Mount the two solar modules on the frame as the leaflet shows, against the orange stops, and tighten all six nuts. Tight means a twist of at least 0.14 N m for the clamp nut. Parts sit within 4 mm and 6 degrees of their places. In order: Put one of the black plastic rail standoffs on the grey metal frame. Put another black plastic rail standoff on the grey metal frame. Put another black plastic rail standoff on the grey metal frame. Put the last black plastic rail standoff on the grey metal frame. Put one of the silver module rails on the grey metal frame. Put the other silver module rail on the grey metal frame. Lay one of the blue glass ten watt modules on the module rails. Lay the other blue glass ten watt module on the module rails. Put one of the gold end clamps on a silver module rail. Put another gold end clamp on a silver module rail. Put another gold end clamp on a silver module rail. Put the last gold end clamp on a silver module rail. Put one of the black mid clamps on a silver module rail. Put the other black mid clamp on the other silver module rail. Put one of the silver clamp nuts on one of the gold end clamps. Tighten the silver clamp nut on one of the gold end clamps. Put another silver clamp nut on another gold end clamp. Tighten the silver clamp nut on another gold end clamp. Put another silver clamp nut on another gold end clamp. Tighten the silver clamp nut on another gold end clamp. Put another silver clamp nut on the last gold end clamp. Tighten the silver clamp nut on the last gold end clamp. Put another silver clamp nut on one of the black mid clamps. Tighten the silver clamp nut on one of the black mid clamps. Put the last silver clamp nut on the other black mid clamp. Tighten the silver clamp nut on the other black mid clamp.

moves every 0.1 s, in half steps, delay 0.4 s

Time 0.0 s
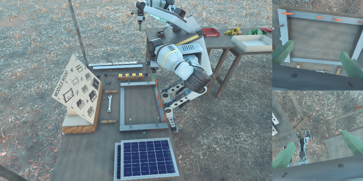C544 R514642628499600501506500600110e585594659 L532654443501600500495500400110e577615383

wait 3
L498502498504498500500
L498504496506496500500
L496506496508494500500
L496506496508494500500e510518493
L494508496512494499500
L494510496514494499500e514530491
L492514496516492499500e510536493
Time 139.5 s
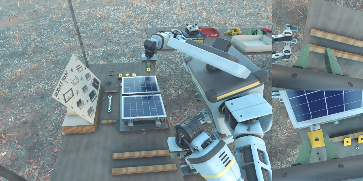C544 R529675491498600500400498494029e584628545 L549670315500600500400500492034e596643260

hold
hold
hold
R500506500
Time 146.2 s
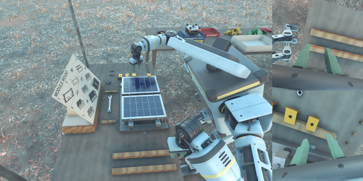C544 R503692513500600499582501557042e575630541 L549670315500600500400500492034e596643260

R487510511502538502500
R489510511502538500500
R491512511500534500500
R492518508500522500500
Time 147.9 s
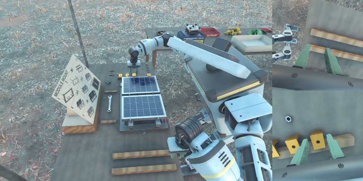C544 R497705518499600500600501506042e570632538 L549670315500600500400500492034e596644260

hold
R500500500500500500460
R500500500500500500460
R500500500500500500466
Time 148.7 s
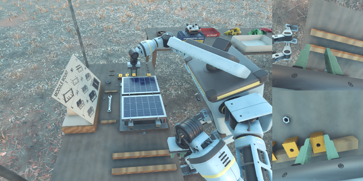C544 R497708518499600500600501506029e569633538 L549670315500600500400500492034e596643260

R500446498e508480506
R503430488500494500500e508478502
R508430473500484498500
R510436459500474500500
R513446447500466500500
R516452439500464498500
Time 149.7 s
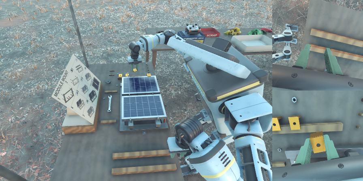C544 R500688508499600500596501527029e571627539 L549670315500600500400500492034e596644260

R513482451500462498500
R512492457500462498500
R512496459498462500500
R511498455498464500500
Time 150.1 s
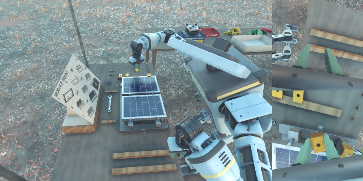C544 R504678494499600500585501552029e569623537 L549670315500600500400500492034e596644261

R515498447500464500500
R516500439500462500500
R518498433500462500500e475482477
R520498433500462500500
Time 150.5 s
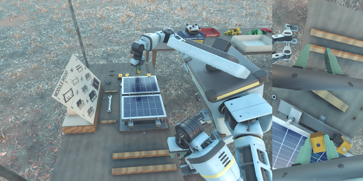C544 R507676485500600499567501574029e566621535 L549670315500600500400500492034e596644261

R518498435500464500500
R516500437498464498500
R516498439498464498500
R517498441500462500500
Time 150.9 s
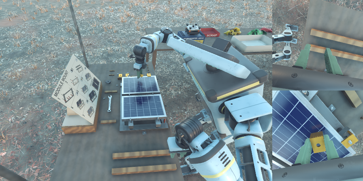C544 R510676471500600500544500590029e561619531 L549670315500600500400500492034e596644261

R517498443500462500500
R517498441500462500500e472484464
R515498441498464500500
R515498441498464500500
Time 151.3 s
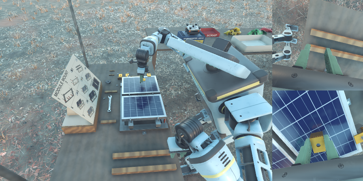C544 R514676458500600500518500598029e555617524 L549670315500600500400500492034e596644261

R517498441500462500500
R517498441500462500500
R517498441500462500500
R517498441498464500500e475492453
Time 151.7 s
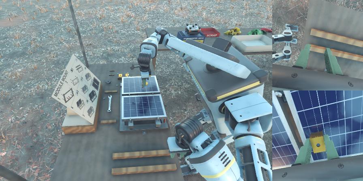C544 R517675445500600500490500599029e548614517 L549670315500600500400500492034e596643261

R517496441498464500500e477488449
R515498441500462500500
R515498441500462500500
R517498441500462500500
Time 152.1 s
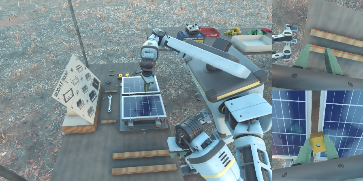C544 R521675433500600500462500593029e542614508 L549670315500600500400500492034e596643261

R517498441498464500500
R517498441498462500500
R517498441498462502500e487494445
R517498441500462502500
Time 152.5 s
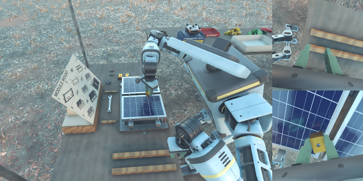C544 R524674420500600500438500578029e537612496 L549670315500600500400500492034e596643261

R517498441500464500500
R515498441500464500500
R517498441498462500500
R517498441498462500500
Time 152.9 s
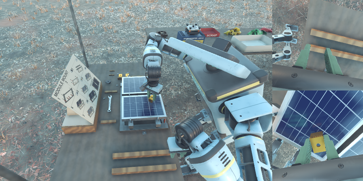C544 R528674407499600500418500558029e533612485 L549670315500600500400500492034e596644261

R515498441500462500500
R515500443500464500500e500498440
R517500443500464500500
R515504447498464500500
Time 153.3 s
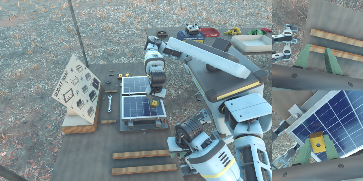C544 R531674394499600499406500533029e531613473 L549670315500600500400500492034e596644261

R513512453498468500500
R508522469500480500500
R503526486
R502520496
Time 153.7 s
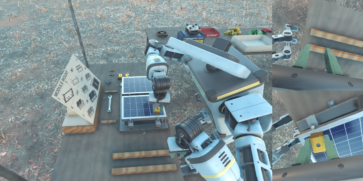C544 R535674382500600500400500506029e531613460 L549670315500600500400500492034e596643261

hold
hold
hold
R500502500
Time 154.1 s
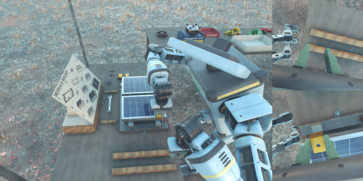C544 R536678376500600500400500494029e531617453 L549670315500600500400500492034e596643261

R500506502
R500510502
R498510500498500500500
R500510500
R500512500500498500500
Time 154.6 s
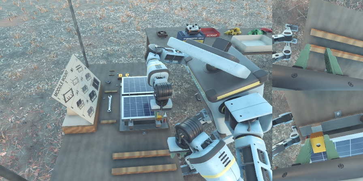C544 R536679376500600500400500494029e530618453 L549670315500600500400500492034e596643260

R500512500
R500510500
R500510500
R500510500
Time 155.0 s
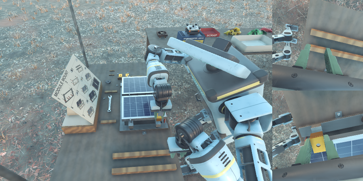C544 R536681376500600499400500494029e530619453 L549670315500600500400500492034e596643260

R500510500
R500510500
R500512500
R500512500
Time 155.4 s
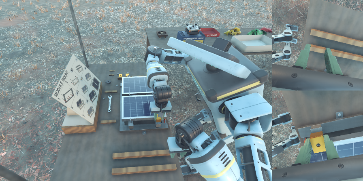C544 R536684376500600499400500493029e530620453 L549670315500600500400500492034e596643260

R500508500500500500510
R500504500500500500509
hold
hold
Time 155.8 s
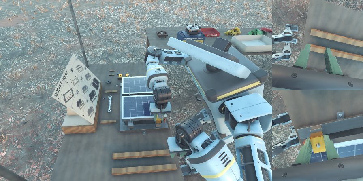C544 R536686376500600499400500493029e530622453 L549670315500600500400500492034e596643260

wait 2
R498476502e504480506
R495454510500500500504
R480454541
R464470572
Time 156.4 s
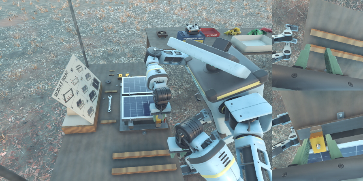C544 R536687376500600499400500493038e529622453 L549670315500600500400500492034e596643260

R453484591e498494594
R451494595e504494596
R453500595
R453502595
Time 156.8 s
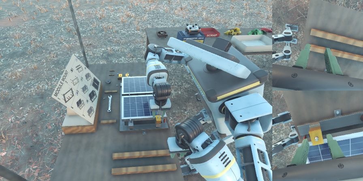C544 R534680380499600499400499493042e530618457 L549670315500600500400500492034e596643260

R451500595
R452502597
R453500595e525504577
R453500595e528500572
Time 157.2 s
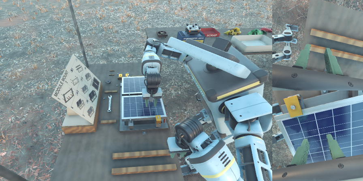C544 R524678400500600499400500493042e530618477 L549670315500600500400500492034e596644260

R451500595500502502500
R451500595
R451500595
R451500595
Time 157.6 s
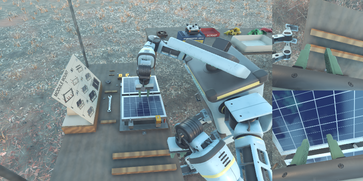C544 R514678420500600499400500493042e534620495 L549670315500600500400500492034e596643260

R451500595e531506546
R451500595e526502537
R451500595e524506533
R453500595e520510527
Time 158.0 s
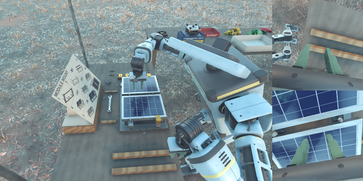C544 R504678441499600499400499494042e541622509 L549670315500600500400500492034e596643260

R453502595e517510523
R451504595e513504515
R451510595
R453518595
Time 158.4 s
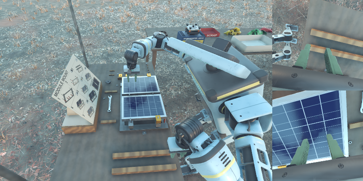C544 R494678461499600499400499494042e547624518 L549670315500600500400500492034e596643260

R455530591
R455538589
R457546585
R457550583
